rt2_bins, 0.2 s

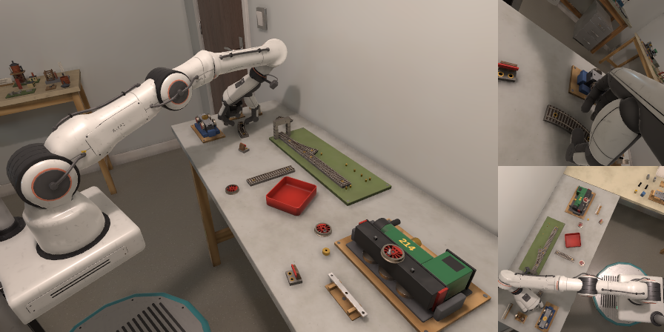R 726 105 26, 10 13 -99, -78 62 0, 20, tips 24 37 154, 24 96 157, 9 62 105, -14 57 94, -30 56 85. Base. Camera 6 -746 541, 56 64 -54, 71 -70 -8

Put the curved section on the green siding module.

0 130 128 121 130 128 126 216 128 128 128 128 128 128 128 128 128 128 128 128 128 128 128 128 128 128
